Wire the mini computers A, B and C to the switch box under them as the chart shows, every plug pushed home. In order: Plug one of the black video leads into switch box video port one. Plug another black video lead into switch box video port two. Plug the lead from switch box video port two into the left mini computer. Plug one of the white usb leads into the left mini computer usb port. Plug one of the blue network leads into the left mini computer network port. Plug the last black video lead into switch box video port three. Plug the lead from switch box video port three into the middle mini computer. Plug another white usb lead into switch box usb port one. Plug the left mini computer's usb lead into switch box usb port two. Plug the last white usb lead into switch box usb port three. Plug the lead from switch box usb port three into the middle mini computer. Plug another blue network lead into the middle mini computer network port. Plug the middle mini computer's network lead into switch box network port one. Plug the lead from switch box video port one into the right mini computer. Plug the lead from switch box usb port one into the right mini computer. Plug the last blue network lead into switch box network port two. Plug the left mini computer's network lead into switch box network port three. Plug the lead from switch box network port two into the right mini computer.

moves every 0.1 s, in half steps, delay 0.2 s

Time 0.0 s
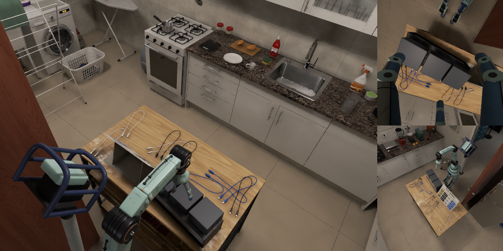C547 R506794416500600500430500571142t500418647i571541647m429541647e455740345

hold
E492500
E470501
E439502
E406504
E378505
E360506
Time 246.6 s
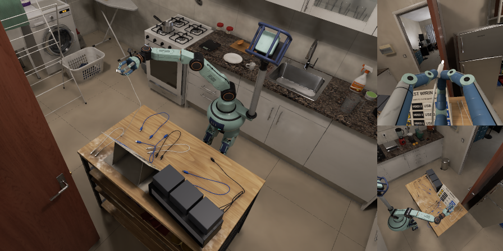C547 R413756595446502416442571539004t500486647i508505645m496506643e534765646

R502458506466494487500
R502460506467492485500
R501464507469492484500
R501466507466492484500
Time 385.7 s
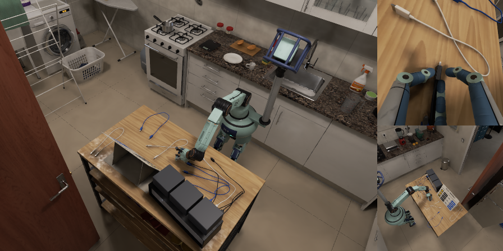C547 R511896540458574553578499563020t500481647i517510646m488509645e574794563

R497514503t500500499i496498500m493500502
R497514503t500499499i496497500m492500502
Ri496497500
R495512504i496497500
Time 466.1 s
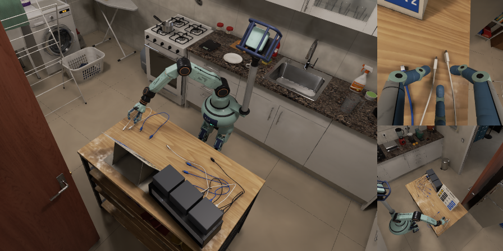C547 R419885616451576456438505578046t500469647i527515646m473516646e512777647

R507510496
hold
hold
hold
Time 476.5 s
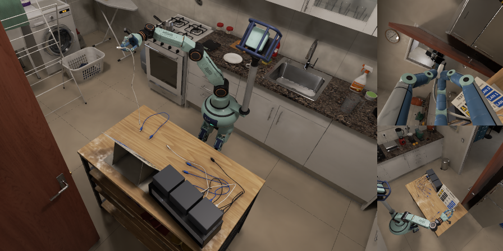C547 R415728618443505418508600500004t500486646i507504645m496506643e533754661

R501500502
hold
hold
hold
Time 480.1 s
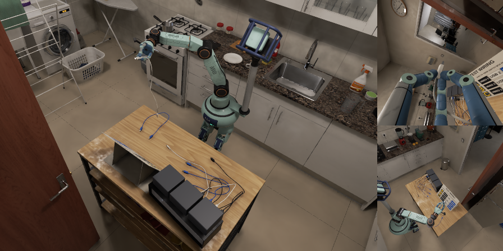C547 R445734599474504404510599502003t500486646i507505645m497506643e547746656

R552526463502480499500
R549532465500480500500
R546534468500480500500
R540532473500484500500
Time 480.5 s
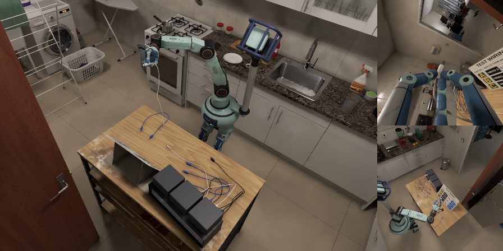C547 R457739591489504401510599503003t500486646i507505645m497506643e551745654

R533526477502486499500
R525518483502490499500
R518514487500492500500t500521488i476486481m518486485
R515514490501494502500t500516491i481488486m513489490
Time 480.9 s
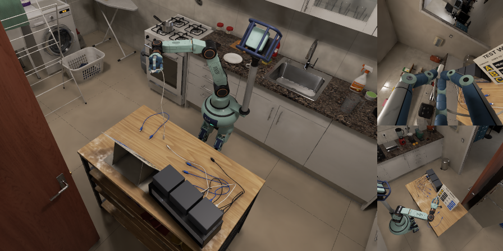C547 R467746585501504400510599504003t500486646i507505645m497506643e553744652

R516520488501494502500
R526536478500494500500
R537554466500494500500t500517491
R544566459
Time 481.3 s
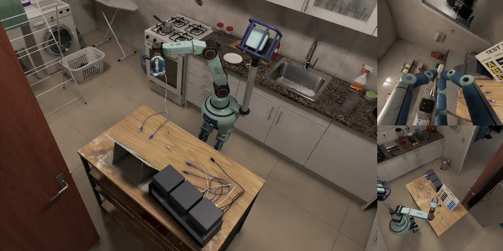C547 R471749582506504400509599505004t500486646i507505646m497506643e554744652

R546570455t500519489i478487483m515487487
R547570454t500521487i476485480m518486484
R549572453t500523486i473484477m520484482
R547572454
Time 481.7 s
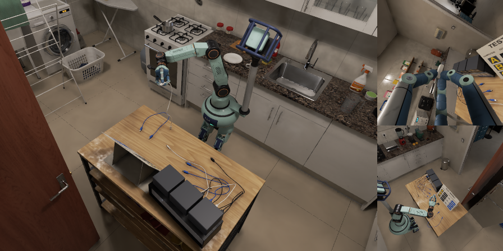C547 R480763573508504400509600505004t500486646i507505646m497506643e559742650

R547572454
R547572454
R547572454
R546572452499500498500
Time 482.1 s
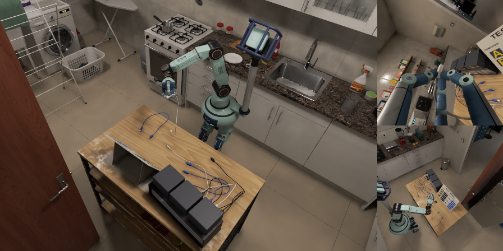C547 R491779563508504400509599505003t500486646i507505645m497506643e562741648

R546572452
R546572452t500518490i479487484m514488488
R547572454t500516491i481488486m513489490
R545572454
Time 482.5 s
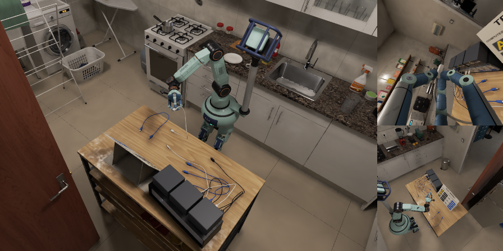C547 R501795553508504400509599504003t500486646i507505645m497506643e561742644

R546574452
R548572451t500518490i479488484m514488488
R548572451t500517491i481488486m513489490
R546572452
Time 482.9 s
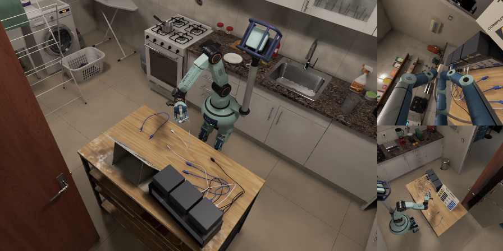C547 R511811542509504400509599505004t500486646i507505646m497506643e557745637

R546574452
R545572451
R544572449
R541570446
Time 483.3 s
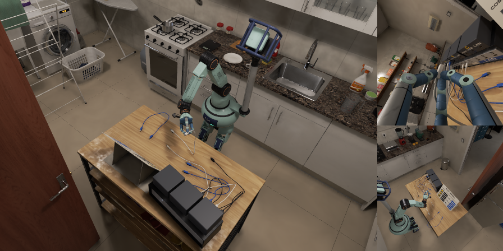C547 R522827532509504400509599505004t500486646i507505646m497506643e552751626

R537570445
R531572441t500518490i479488484m514488488
R525574437t500520489i477486482m517486486
R515574434t500522487i474485479m519485484
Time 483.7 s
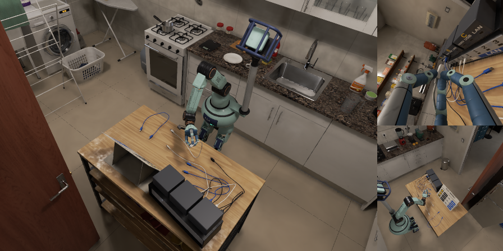C547 R531843520509505401509599505004t500486646i507505646m497506643e548761612

R504572434500502500500t500523486i473484477m520484482
R490570433
R482570433
R482570433
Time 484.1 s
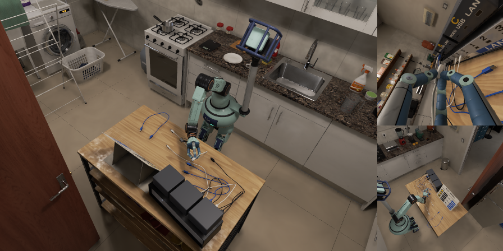C547 R535859506509504401509599505003t500486646i507504645m497506643e546776598

R487566432
R491566428
R498560433
R500536457
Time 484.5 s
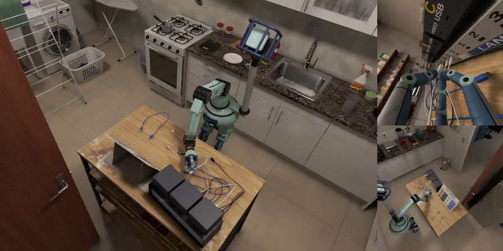C547 R532872493509504401509599505003t500486646i507505645m497506643e544793588

hold
R498498501t500521488i476486481m518486485
Rt500517491i481488486m513489490
hold
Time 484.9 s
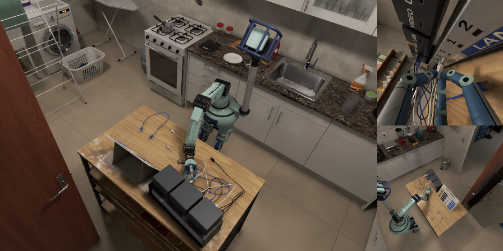C547 R532882481509505400509599505003t500486646i507505645m497506643e544804583

R504508483
R512524458
R517528446
R516520452t500518490i479488484m514488488
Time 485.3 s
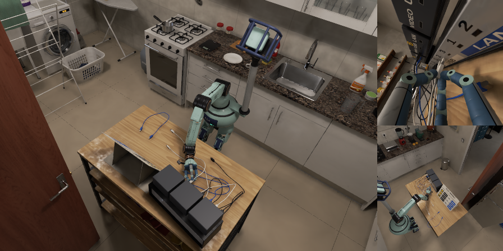C547 R532883480509505400509599505004t500486646i507505646m497506643e545805582

R511508470t500520489i477486482m517486486
Rt500522487i474485479m519485484
Rt500521488i476486481m518486485
Rt500517491i481488486m513489490
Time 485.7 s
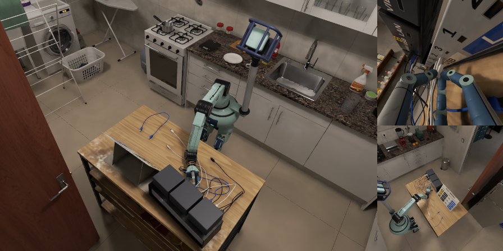C547 R535888471509505400509599505003t500486646i507505646m497506643e548813579

hold
hold
hold
R491502487499502498500
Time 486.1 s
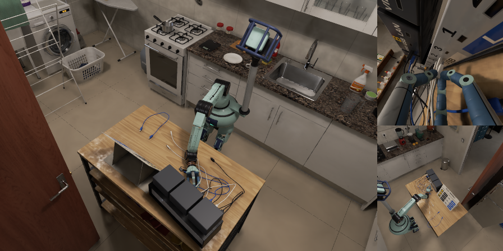C547 R535888471508505400509599505004t500486646i507504646m497506643e548813579

R482506476497504500500
R482506479
R485502486500502500500t500519489i478487483m515487487
R491500492t500517491i481488486m513489490
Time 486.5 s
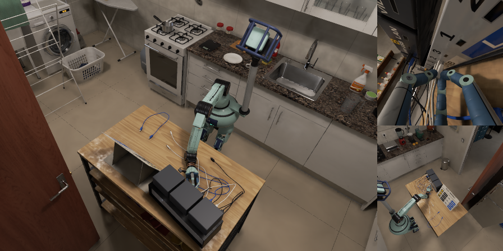C547 R533888468507504400509599504004t500486646i507504646m497506643e548815578

R493500495
R495500494
R495500494t500518490i479488484m514488488
R495500494t500520489i477486482m517486486
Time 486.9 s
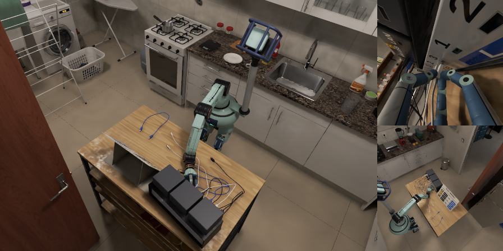C547 R531888466507504400509599504004t500486646i507504646m497506643e548818578

R495500494t500522487i475485479m519485484
Rt500523486i474484477m520484482
hold
hold
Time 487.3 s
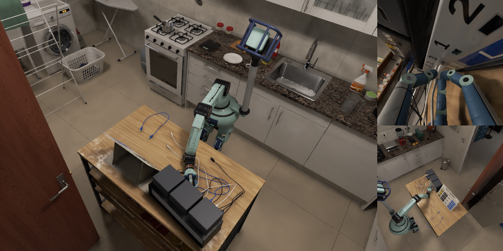C547 R531888466507504400509599504003t500486646i507505645m497506643e547818578

R502500499
R505500503500502500500
R507498505500506500500
R504498505500510500500t500518490i479487484m514488488
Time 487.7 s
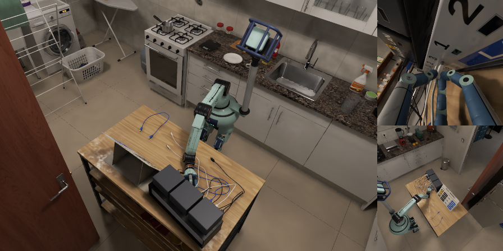C547 R531888466506503400509599504003t500486646i507505645m497506643e547818578

Rt500516491i481488486m513489490
R499500498
R496500495
R495500494t500517491
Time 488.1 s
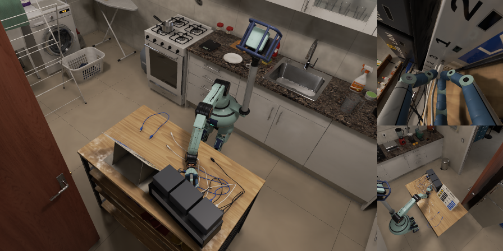C547 R531888466502504400509599504003t500486646i507505646m497506643e549816577

R495500494
R493500495t500518491i480488485m514488489
Rt500520489i477486482m517486486
Rt500522487i475485479m519485484
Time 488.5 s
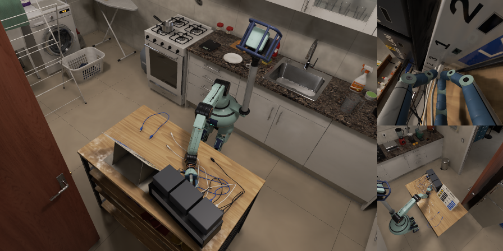C547 R531888466502504400509599504004t500486646i507505646m497506643e549817577

Rt500523486i474484477m520484482
hold
R496500495
R493500492
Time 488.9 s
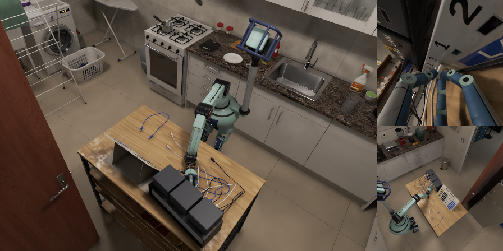C547 R530888465502504400509599504003t500486646i507505645m497506643e549817577

R491502489
R488502486i474484478
R487500485
R488500486500502500500
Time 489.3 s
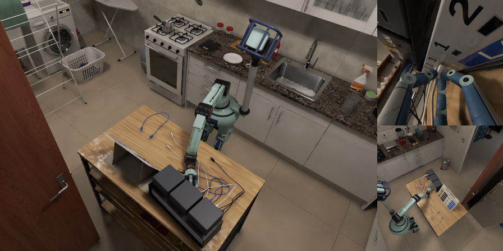C547 R530888465502504400509600504003t500486646i506505645m497506643e549818577

hold
hold
hold
R495500494t500513493i485490489m512491491
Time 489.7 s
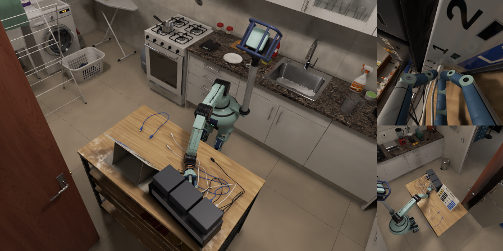C547 R529888464502503400509600503003t500487646i506505645m497506643e549819577

R496500495t500501499i498499499m501499499
R497500497t500498500i501501500m499501500
R499500498t500497500i503502500m497502500
R501500502t500491500i510506500m491504501
Rt500481500i517509500m482508502
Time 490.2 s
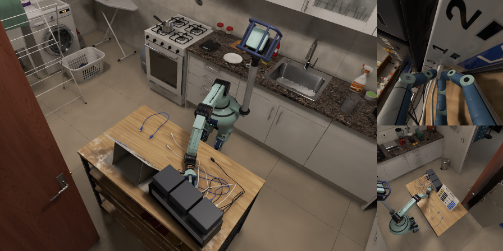C547 R529888464501503400509600503007t500484646i508506646m495507643e549818577

R505498506t500486501i515508501m483507503
R505498512t500494500i510505501m487505502
R505496525t500501500
R504496536501500502500m496501501
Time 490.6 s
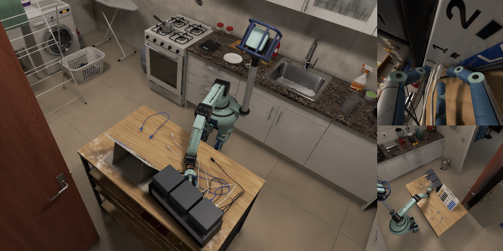C547 R530888465501503400509600504038t500468646i522513646m481514645e549818577

R501494538502498511500
R500494534505496522500i501500500
R500492534508494528500
R499492535509494532500
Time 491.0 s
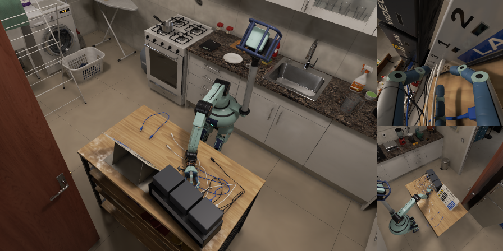C547 R531887471501504400506600504045t500469646i526515647m474516646e548812579

R499492533509494535500
R498490528509494535500
R498490523509494535500
R500490518510494536500
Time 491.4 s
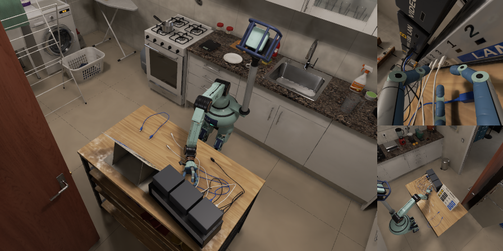C547 R530886479504511401482598510046t500469646i526515647m474516647e546804582

R502488514510494536500
R499486511509494535500
R499486508509494535500
R501484504509494535500
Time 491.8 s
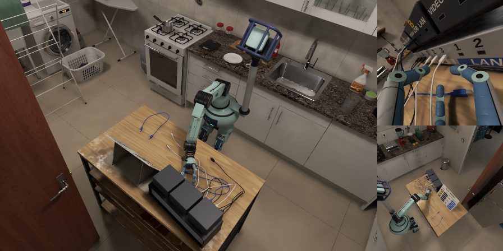C547 R530884483505519402456588515046t500469646i527515647m474516647e546796585

R501484502509494535500
R502484499509494535500
R500484497510494536500
R502484496512494535500
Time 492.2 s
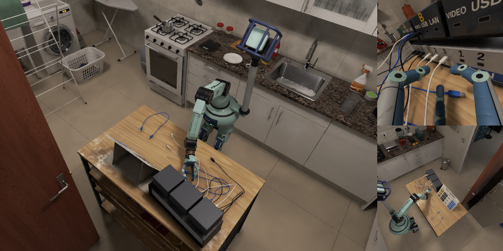C547 R530881485503526404434573517046t500469646i527515647m473516647e548790587

R502482493509494535500
R503482492509496535500
R503482492509496535500
R505484490509494532500
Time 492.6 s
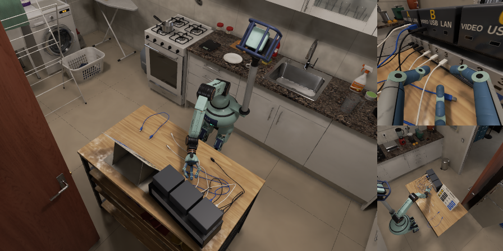C547 R531877484500533406416551518046t500469646i527515647m473516647e550785589

R503486492509496529500
R503486492505498525500
R503492495503498516500
hold
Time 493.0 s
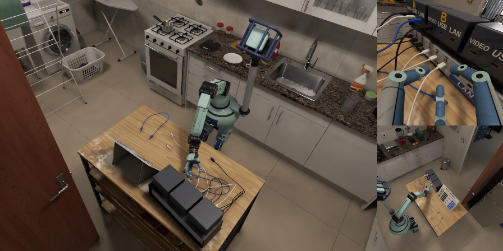C547 R531874482495539408406528517046t500469646i527515647m473516647e554781590

hold
R498480501
R498458501497500500500
R501438502
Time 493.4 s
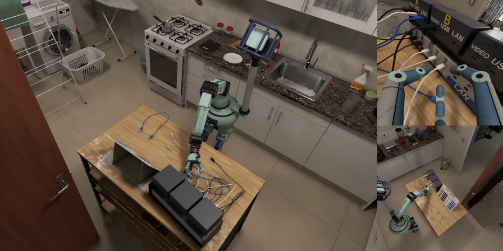C547 R532873481493540408404521516046t500469646i527515647m473516647e555780590

R501426502
R500424500
R500432500
R502448499503500500500
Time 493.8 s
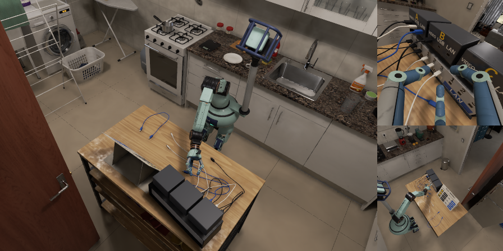C547 R531860482493538408404521516046t500469646i527515647m473516647e557772595

R502464499
R500480500502500499500
hold
hold
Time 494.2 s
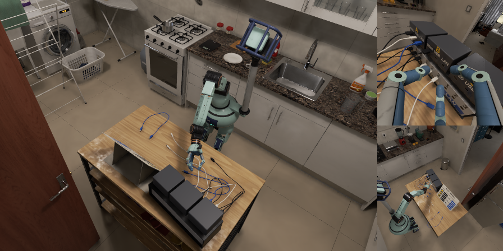C547 R532849482493540408404521516046t500469646i527515647m473516647e559766600

hold
B500502500
B500506500
B500511500
B500517500
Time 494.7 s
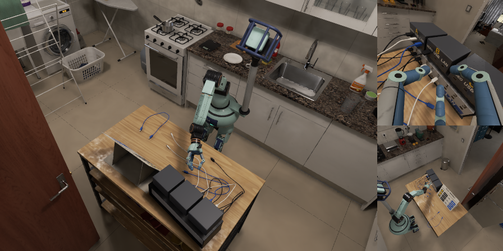C547 R532848482493540408404522516046t500469646i527515647m473516647e559765600

B500523500
B499528500
B499531500
B500534500
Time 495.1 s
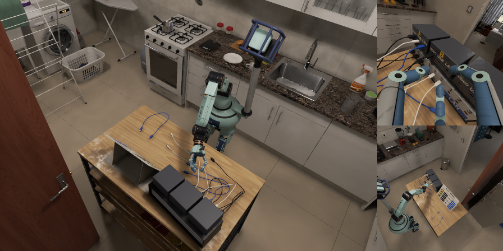C547 R537848477493540408404522516046t500469646i527515647m473516647e565765596

B500536500
R500500497 B500535500
B500534500
B499532500
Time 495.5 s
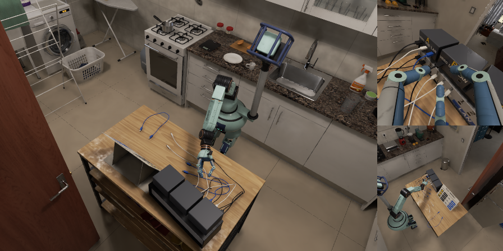C547 R546848469493540408404522516046t500469646i527515647m473516647e576765586

B499530500
B500526500
B500521500
B500516500
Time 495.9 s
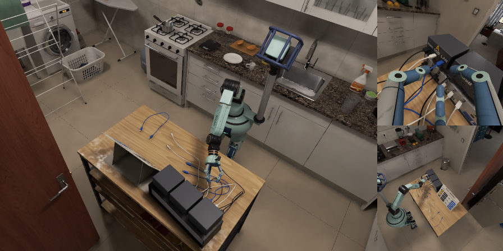C547 R559848459493540408404521516046t500469646i527515647m473516647e587765577

B500510500
hold
hold
hold
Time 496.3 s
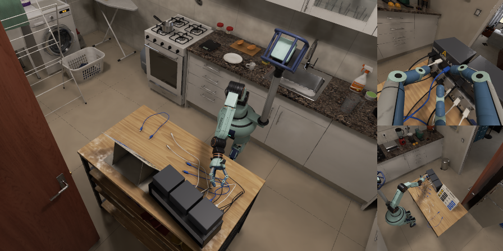C547 R565848454493540409404521516046t500469646i527515647m473516647e592765572

R492492518503504497500
R483486536506510495500
R473490552511516488500
R468500561514522483500
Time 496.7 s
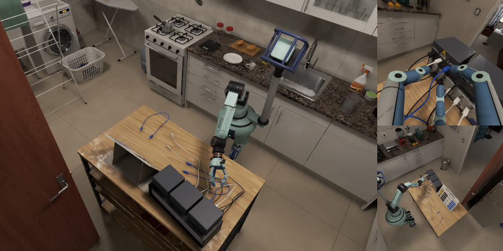C547 R564847455492541409404522518046t500469646i527515647m473516647e592764574

R468506561518526482500
R469508559518526482500
R469510559517526483500
R469512559517528483500
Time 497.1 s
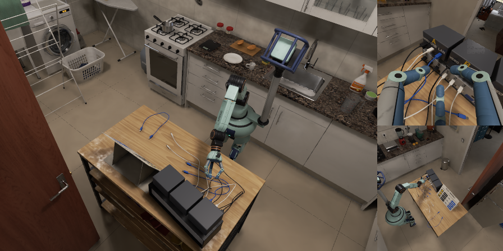C547 R557847468484550415411530535046t500469646i527515647m473516647e594758581

R470512557517528483500
R472514556515528484500
R470514554513530484500
R472514556514532483500
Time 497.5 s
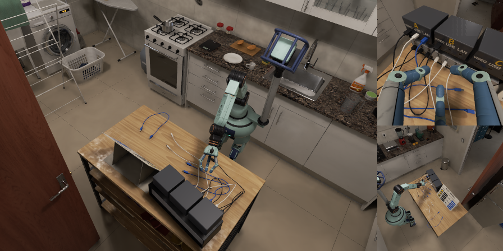C547 R550849481475563426424535555046t500469646i527515647m473516647e595753587

R472514556514530485500
R470514554514530488500
R469514553514532488500
R471514552512534490500
